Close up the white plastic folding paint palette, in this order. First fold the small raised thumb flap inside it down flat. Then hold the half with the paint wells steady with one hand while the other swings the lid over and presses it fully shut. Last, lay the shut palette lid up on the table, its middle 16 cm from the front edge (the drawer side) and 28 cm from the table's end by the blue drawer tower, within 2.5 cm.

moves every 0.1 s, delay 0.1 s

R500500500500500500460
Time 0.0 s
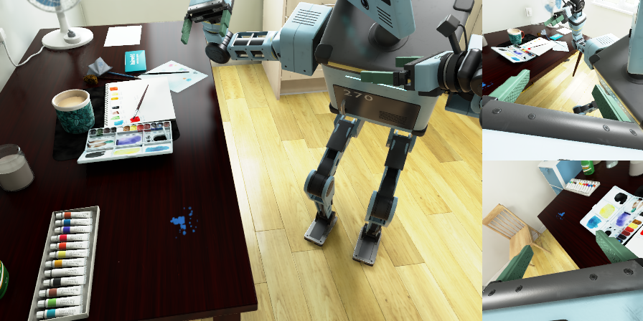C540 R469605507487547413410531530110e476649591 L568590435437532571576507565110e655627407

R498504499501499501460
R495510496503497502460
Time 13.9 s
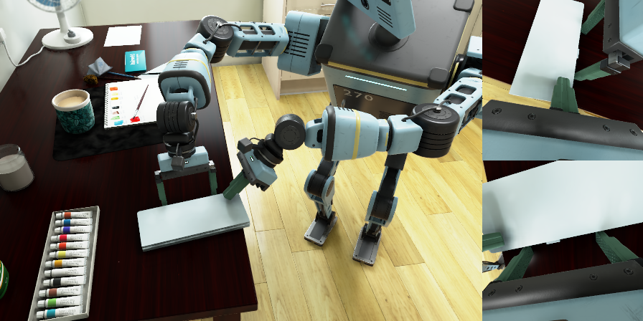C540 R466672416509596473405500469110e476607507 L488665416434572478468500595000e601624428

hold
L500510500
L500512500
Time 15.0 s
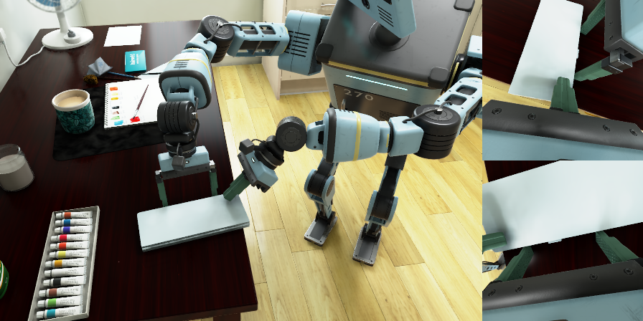C540 R467672416509596472405500469110e476607507 L488666416433570477468500595000e601625428

L500527500
R498502498 L500528500
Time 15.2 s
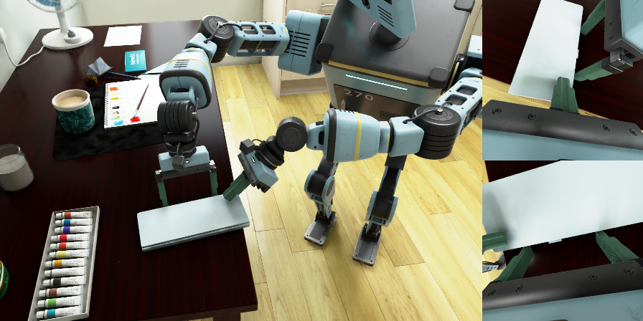C540 R467672416509596472405500469110e476607507 L488666416432570477468500595000e601625428

R498503498 L498503498500500499500
hold
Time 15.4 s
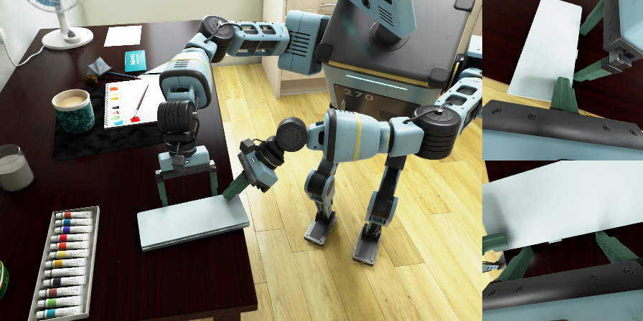C540 R467672416509596472405500469110e476607506 L487666417432570477469500595000e601626428

hold
L501503501501500499500
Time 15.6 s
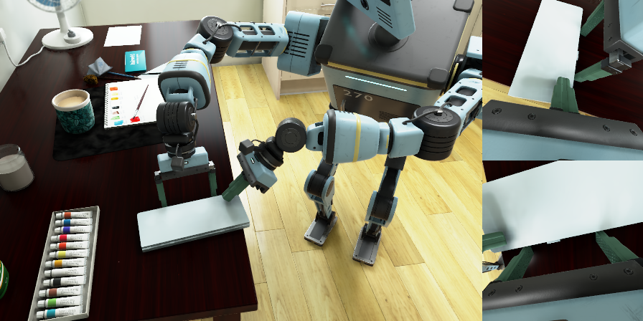C540 R466672416509596472405500469110e476607507 L487666416432569477468501595000e602625427

hold
hold
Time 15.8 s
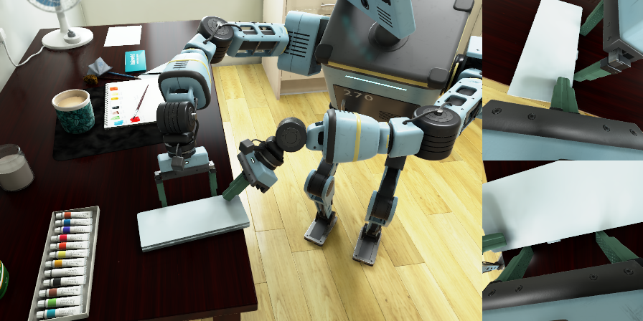C540 R466672416509596472405500469110e476607507 L487666416432570477468500595000e602625428

R497496507496500499500 L501499499501500497500
R493490514493500498500 L502494499502500495540
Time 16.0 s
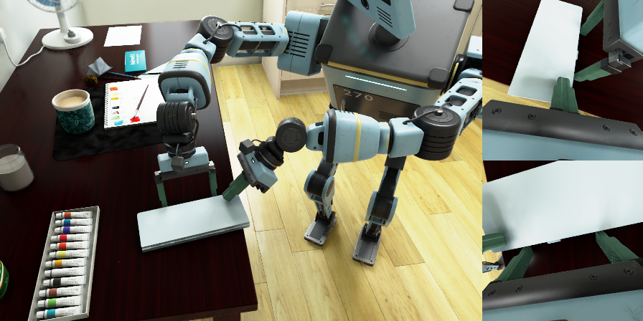C540 R466672416509596472405500469110e476607507 L487666416432570477469500595000e602625428

R488484522492500497500 L502490496501500496540
R487481528493500497500 L503490492500500499540
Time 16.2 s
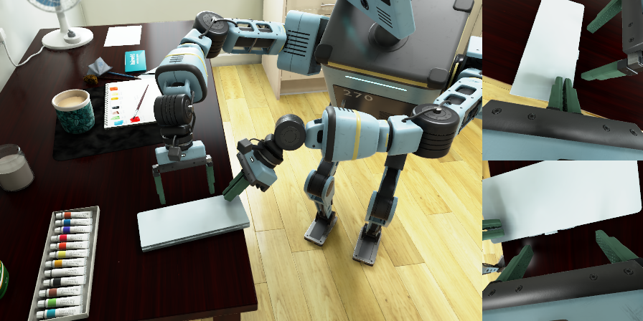C540 R464669420511593466405499469110e473606513 L487664416435573479469500595010e601624428

R486480532494500498500 L506493490499500502540
R484479533494500498500 L507495490499500505540
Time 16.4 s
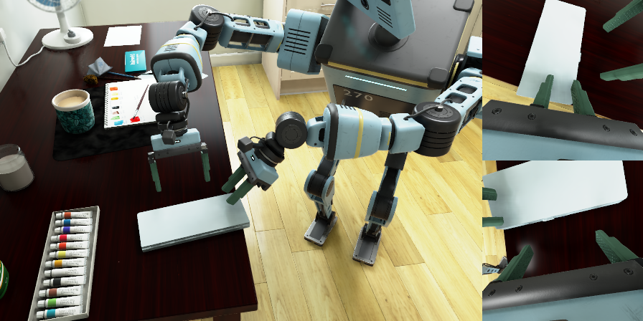C540 R462666425512592462405500469110e469604522 L488662414435573478469500595032e601623428

R484478534494500498500 L509498492498500509540
R484479535495500498500 L510501494497500512540
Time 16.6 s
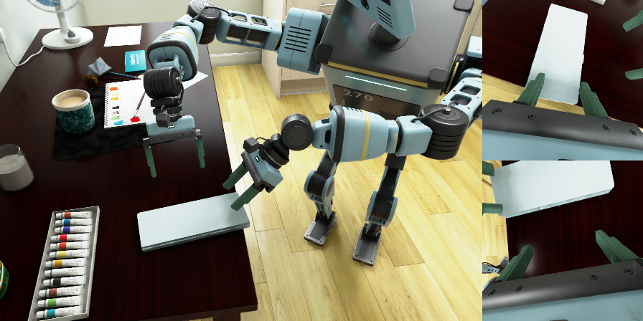C540 R457660434514589457405500469110e466604531 L490661411431569477468500595068e604623426

R484479535495499498500 L511501496496500512535
R484481531495499498500 L510501497497500510500
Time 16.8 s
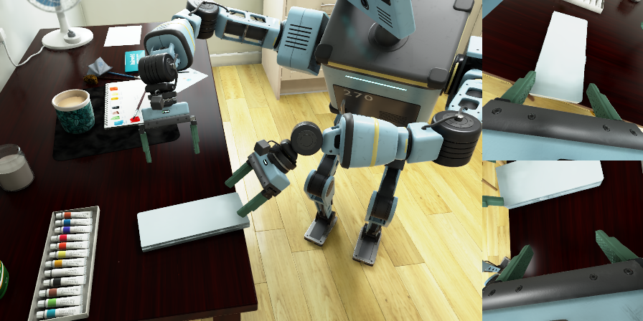C540 R453655442515587453405500469110e465604541 L493661410425562475468500595097e609625421

R490488520497500499500 L506501498498501506500
hold
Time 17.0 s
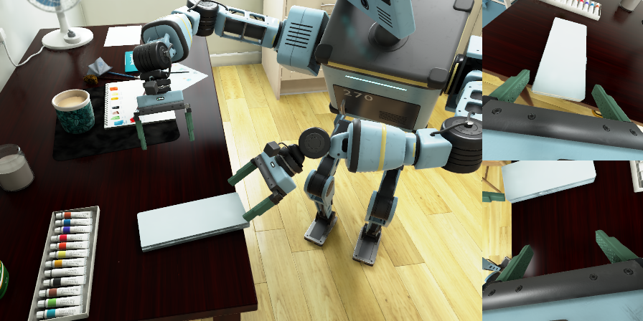C540 R449651448516585450405500469110e464606549 L495661409421556474468500595110e614626419

hold
L499500500
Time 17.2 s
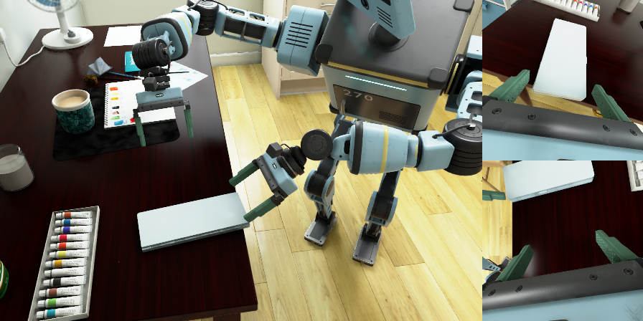C540 R449650449516585450405499469110e464606551 L495661409421555474469500595110e615627418

hold
hold
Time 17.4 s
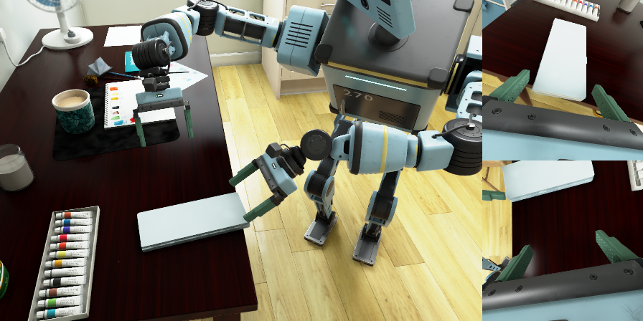C540 R449650449516585450405500469110e464606551 L495661409421555474469500595110e615627418

L495505499
L490511498
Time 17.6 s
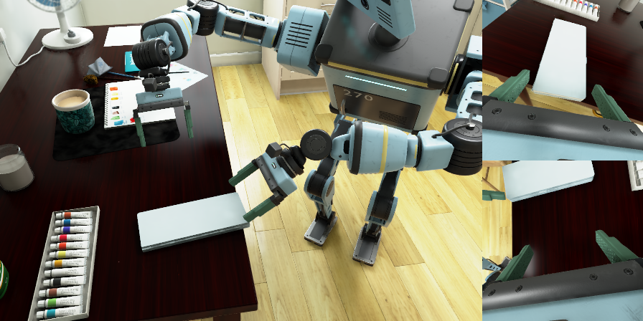C540 R449651449516585450405500469110e464606551 L494661409421555474469500595110e615627418

L490515498
L493515498
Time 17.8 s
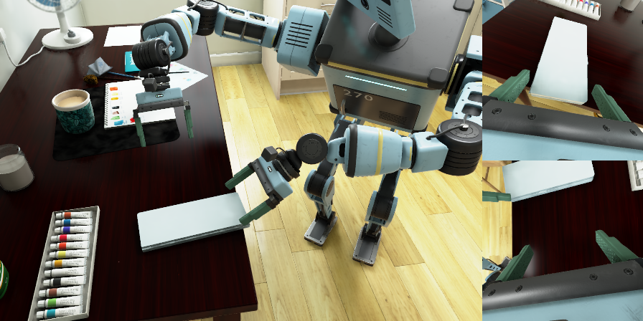C540 R449651449516585450405500469110e464606551 L492664409421555474469500595110e613629419

L497512499
L499508500
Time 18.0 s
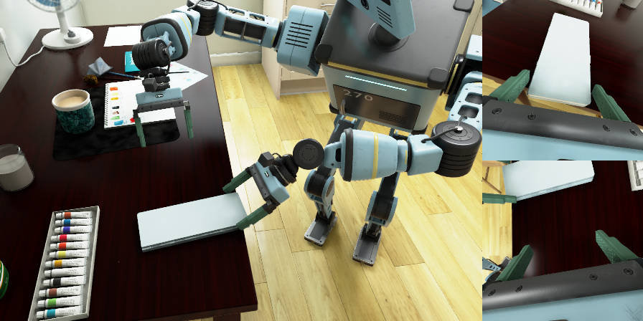C540 R449651449516585450405500469110e464606551 L491668408421556474469500595110e611631420

L500504500e500499500
hold
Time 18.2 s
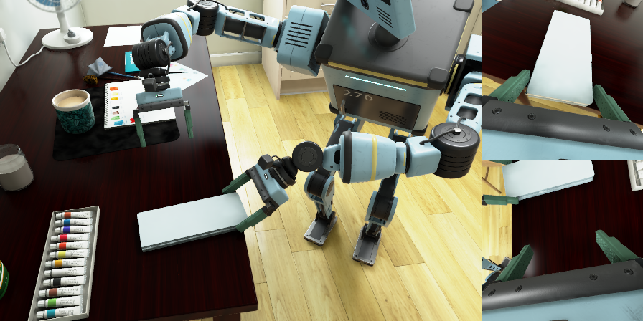C540 R449651449516585450405500469110e464606551 L491669408421555474469500595110e611632421

hold
L500500500500500500487
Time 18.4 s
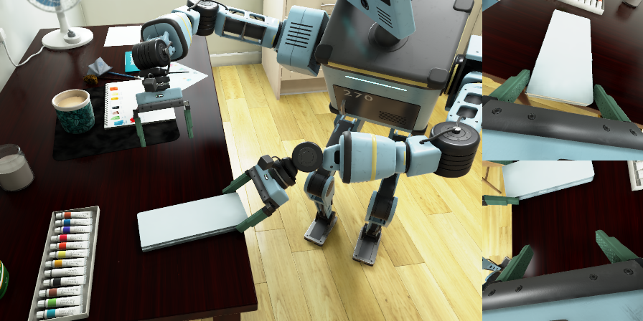C540 R449651449516585450405500469110e464606551 L491669408421555474469500595110e611631421

hold
hold
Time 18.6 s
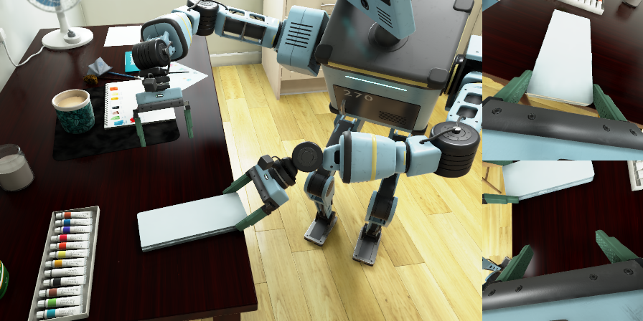C540 R449651449516585450405500469110e464606551 L491669408421555474469500595101e611631421

hold
L500499500500500500493
L500494500500500500504
L500490500
